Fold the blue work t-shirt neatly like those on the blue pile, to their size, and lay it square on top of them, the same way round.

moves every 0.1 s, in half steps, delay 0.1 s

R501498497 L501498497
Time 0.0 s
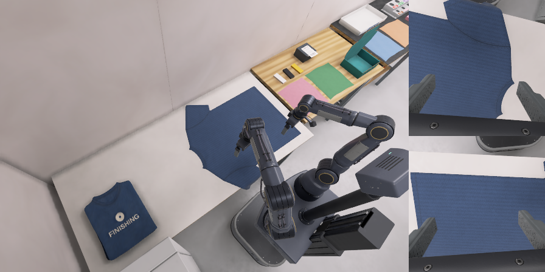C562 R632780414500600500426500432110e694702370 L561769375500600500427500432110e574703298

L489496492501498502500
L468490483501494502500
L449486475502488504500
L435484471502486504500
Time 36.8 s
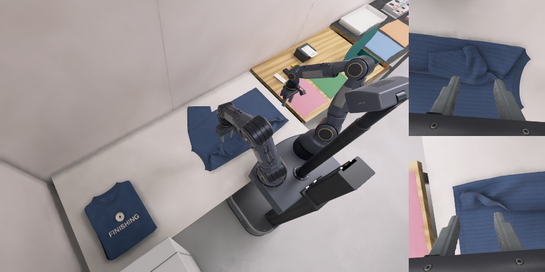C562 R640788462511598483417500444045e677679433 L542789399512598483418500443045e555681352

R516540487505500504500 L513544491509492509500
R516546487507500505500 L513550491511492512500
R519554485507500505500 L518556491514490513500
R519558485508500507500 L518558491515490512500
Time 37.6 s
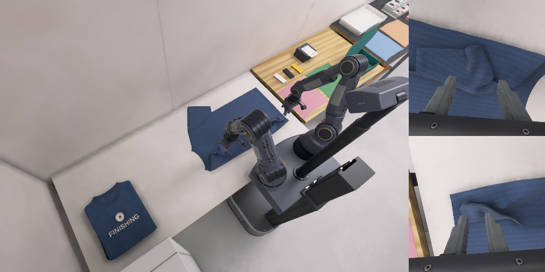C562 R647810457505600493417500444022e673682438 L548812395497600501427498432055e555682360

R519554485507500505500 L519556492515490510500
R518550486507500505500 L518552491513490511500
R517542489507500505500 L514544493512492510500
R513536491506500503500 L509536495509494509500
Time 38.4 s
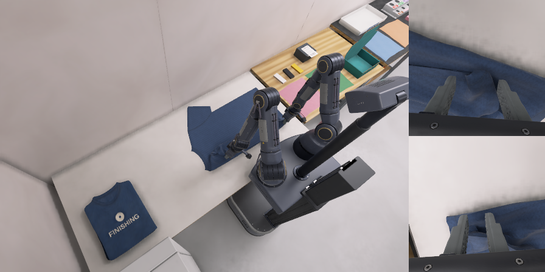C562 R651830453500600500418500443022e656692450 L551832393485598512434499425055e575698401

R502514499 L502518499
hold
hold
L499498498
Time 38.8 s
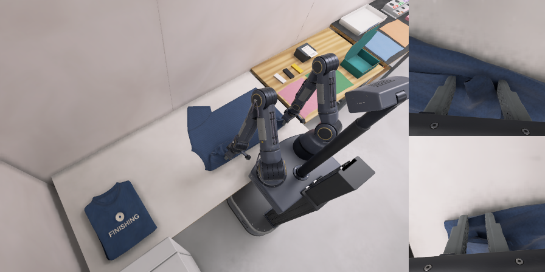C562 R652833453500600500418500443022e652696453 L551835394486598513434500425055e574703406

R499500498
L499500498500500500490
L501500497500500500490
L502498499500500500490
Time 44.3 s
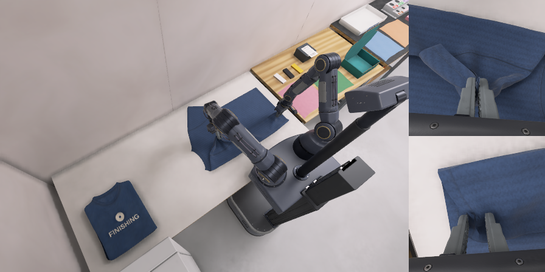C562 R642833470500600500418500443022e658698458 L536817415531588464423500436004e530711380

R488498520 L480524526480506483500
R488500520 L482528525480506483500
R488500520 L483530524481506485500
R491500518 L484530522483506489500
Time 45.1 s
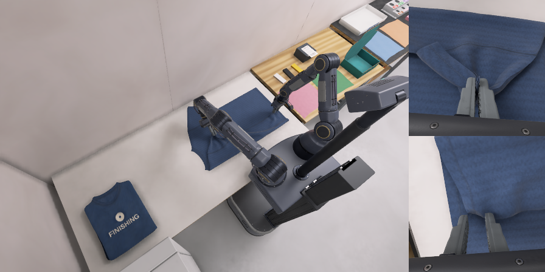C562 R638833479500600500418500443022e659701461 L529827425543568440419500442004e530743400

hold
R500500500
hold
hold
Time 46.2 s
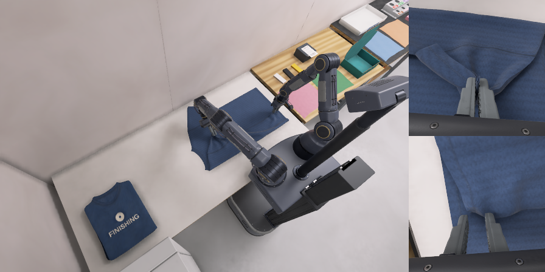C562 R638832479500600500418500443022e659701461 L529825424541569441418500443004e530742399

R495460507 L516466478508502507500
R496458502497500499500 L517466476510500506500
R498460496494500497500 L519464472511500508500
R502456490493500495500 L520464469513500507500
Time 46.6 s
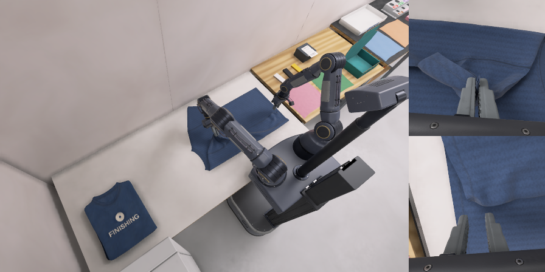C562 R637825480501600498418500443022e662696457 L533819420538575445417500444004e530728394

R502448487492500493500 L522462468514500509500
R503442485489500492500 L523462466515500510500
R502440487486500491500 L524460465515500512500e512432442
R502440487486500491500 L525460462517500511500
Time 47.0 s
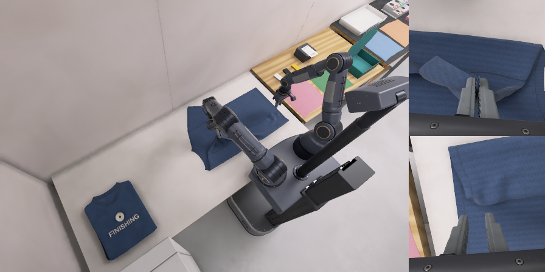C562 R637814478506599492418500443022e666692453 L537811413532582453418500443004e531713384

R502438486488500490500 L526460459517500511500
R503442485489500492500 L528460458517500511500
R502446487489500492500 L528462458518502513500
R503454489490500494500 L530462457518502513500
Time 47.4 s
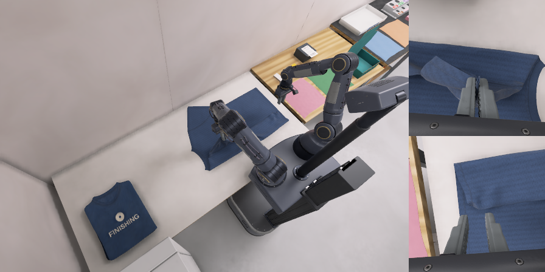C562 R637801475512598483418500443022e670688448 L542803405525590465418500443004e536699370

R502462490493500495500 L530460455521500514500
R502478495 L533464451521500514500
R501492497 L533472451521500514500
L535486450522500516500
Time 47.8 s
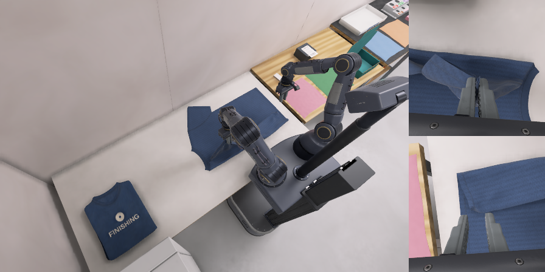C562 R637795474514597479418500443022e671686445 L549796395515597478417500444004e545686354

L536500447522500516500
L536516447521500514500
L533526451518500513500
L528536458515500510500
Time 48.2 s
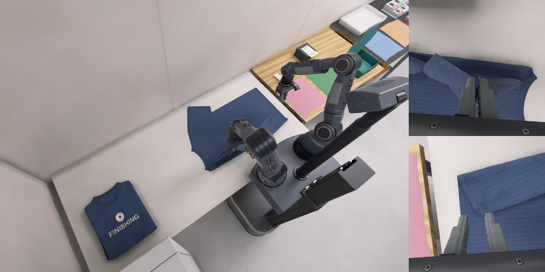C562 R637795474514597479418500443022e671686445 L556797385504600494418500443004e556680339

L519534472
L501514497496500497500
L483492523485500490500
L471494540476500483500
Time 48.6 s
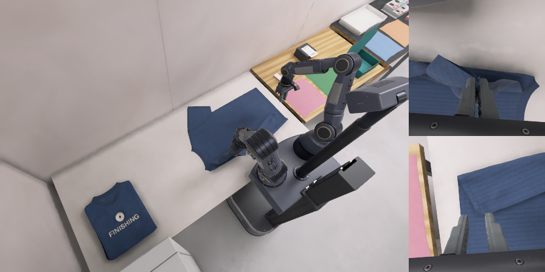C562 R637795474515597479418500443022e671686446 L557802382503600496418500443004e557679338

L469510548470502477500
L469524548468502478500
L470530543471500479500
L475536538475500482500
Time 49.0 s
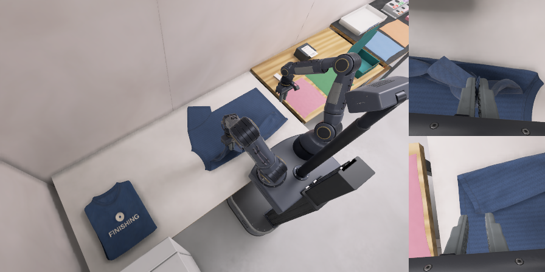C562 R637795474515597479418500443022e671686446 L551805391517595475417500444004e545687354

L474542536476500483500
L476542535476500485500
L475542534476500485500
L478540532478500484500
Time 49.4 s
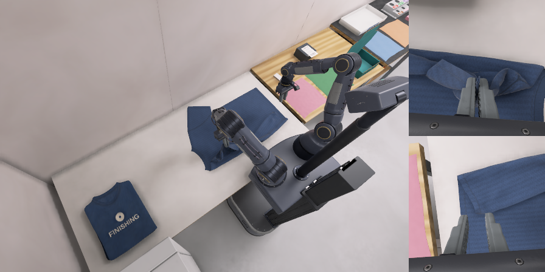C562 R637795474514597479418500443022e671686445 L546813400529586458418500443004e534701371

L478540532479500486500
L479538529480500488500
L481536528482500487500e480584549
L480534526482500487500
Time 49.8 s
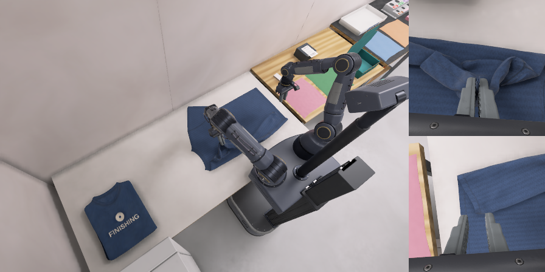C562 R637795474514597479418500443022e671686445 L541821406537575446418500443004e529717384

L481532524483500489500
L485530524485502490500
L488528520488502490500
L488524515489500492500
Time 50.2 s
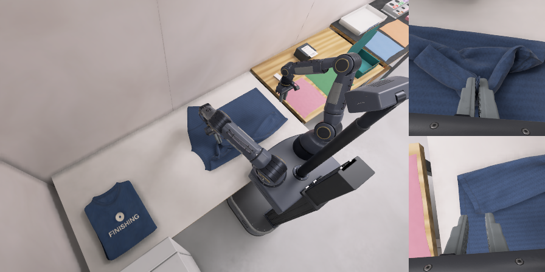C562 R637795474514597479418500443022e671686445 L537828412543565437417500444004e527734393

L490520512491500496500
L495512507
hold
hold
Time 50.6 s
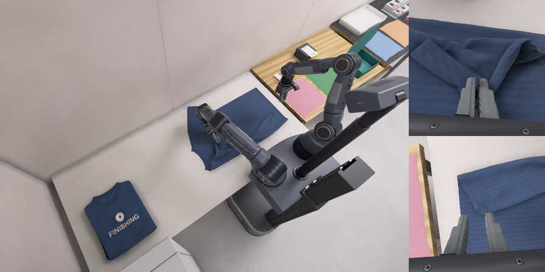C562 R637795474514597479418500443022e671686445 L535832414545560434417500444004e528743398

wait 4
R504500498
hold
hold
hold
R500518500504500503518
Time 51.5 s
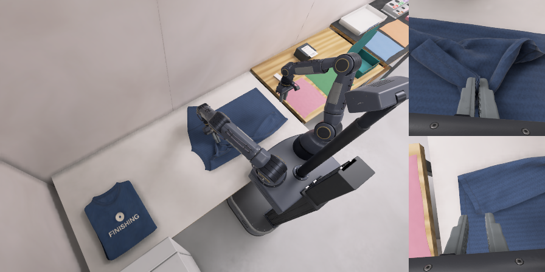C562 R638795474514597479418500443022e671686445 L536832414545561434417500444004e528743398

R500540500507500505500
R499562498511500508500
R499568498512500510500
R499576498515500510500
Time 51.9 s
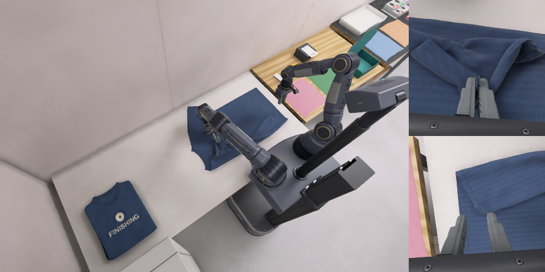C562 R637803474512598483418500443035e670688447 L535832414545561434417500444004e528743398

R500576500515500510500
R499576498515500510500
R499574498515500510500
R499564498514500509500
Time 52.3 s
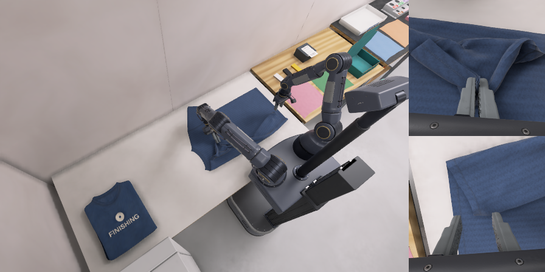C562 R637819474505600493418500443040e665693453 L536832414545561434417500444004e528743398

R499548498510500506500
R500528500
hold
R502500499501500502500
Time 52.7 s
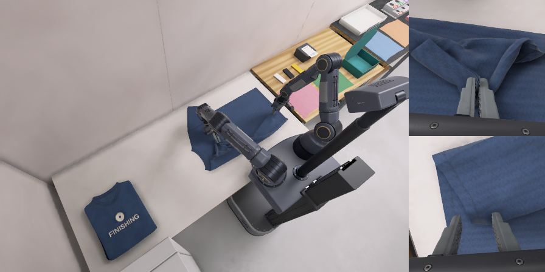C562 R637830474501600499418500443040e658698457 L535832414545561434417500444004e528743398

hold
hold
R502512499
R504524498
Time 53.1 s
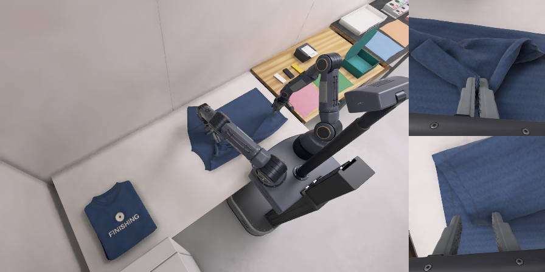C562 R637830474500600500418500443040e659698457 L536832414545561434417500444004e528743398

R504528498
R501522497
R501516497
R500510500
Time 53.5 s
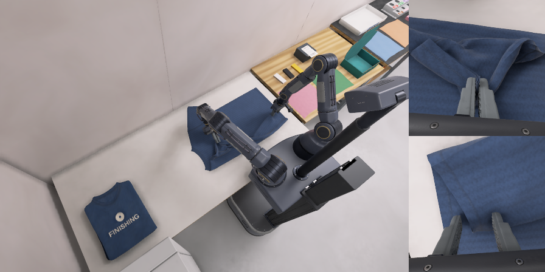C562 R637835474500600500418500443040e656701460 L535832414545561434417500444004e528743398

hold
R502500499
hold
hold
hold
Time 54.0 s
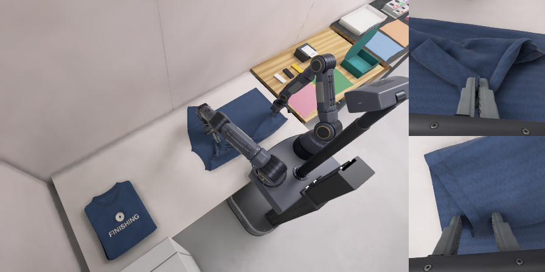C562 R637837474500600500418500443040e655703461 L535832414545561434417500444004e528743398

R501500497500500500460
hold
hold
hold
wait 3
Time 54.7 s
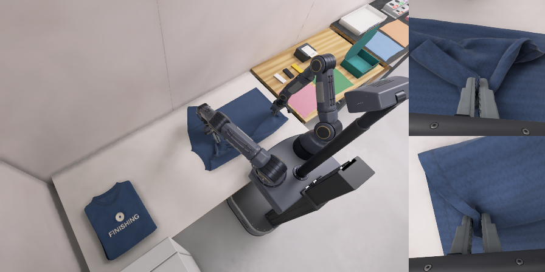C562 R637837474500600500418499443005e655703461 L535832414545561434417500444004e528743398

hold
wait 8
R505492497
R509486495
R516476492
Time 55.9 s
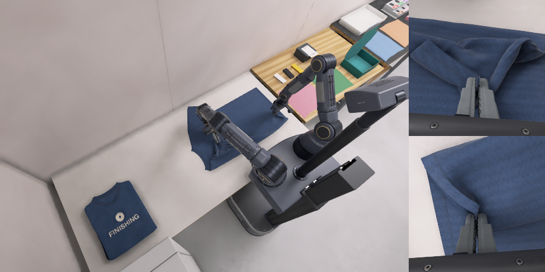C562 R638836474500600500418500443003e655702461 L535832414545561434417500444004e528743398

R519472488
R515478490
hold
hold
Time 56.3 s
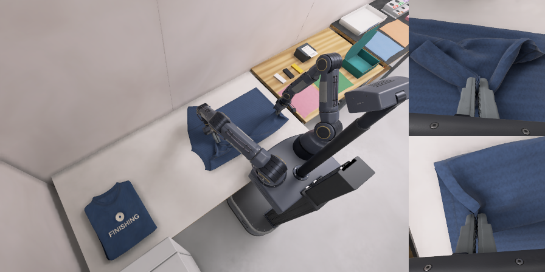C562 R641831472500600500418500443003e659698458 L536832414545561434417500444004e528743398

hold
R504494495499500498500 L505484493503500501500
R508488494496500497500 L509468486506500503500
R512482489495500496500 L510458481510500506500
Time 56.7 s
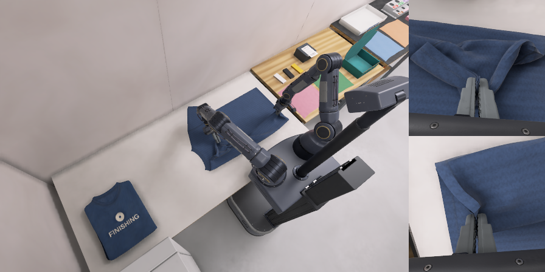C562 R641831472501600499418500443003e659698458 L536830414545561435417500444004e528742397

R515480490493500495500 L513454477511500508500
R516480487492500493500e524492499 L514450475511500508500
R516480487490500494500 L516446474512500510500
R518478484490500494500 L516442471514500509500
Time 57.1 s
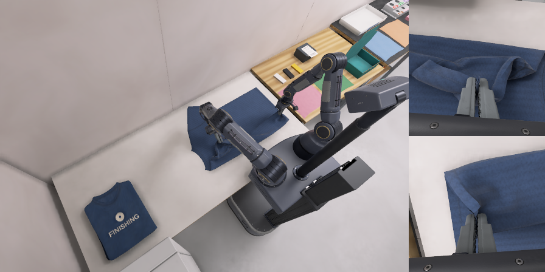C562 R644827470505600494418500443003e663696456 L538820409541569440418500443004e528727390

R520476483490500494500 L519440467514500509500
R521476480492500493500 L520442465515500510500
R522476477491500491500 L521440462517500511500
R524478476489500492500 L522440459517500511500
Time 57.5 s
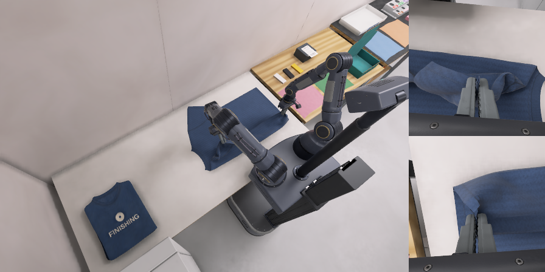C562 R648822466509599487418500443003e668693455 L542808402535578448418500443004e531710379

R523478475490500494500 L523442458517500511500
R526482473490500494500 L525444457517500511500
R528486472492500493500 L526446455517502511500
R527494470492500493500 L529452451515500510500
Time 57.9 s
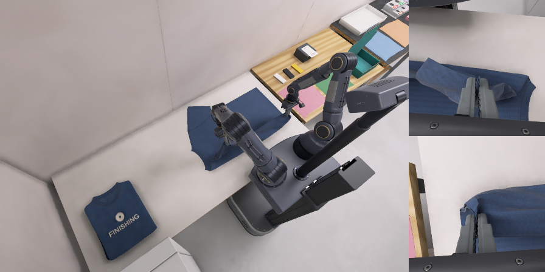C562 R653818461514597480418500443003e671691452 L547797394529587459418500443004e538694364

R527498470493500495500 L530458453512500510500
R526502468494500497500 L530466453512500510500
R526502468496500497500 L530474453511500508500
R524506469 L528488454510500506500
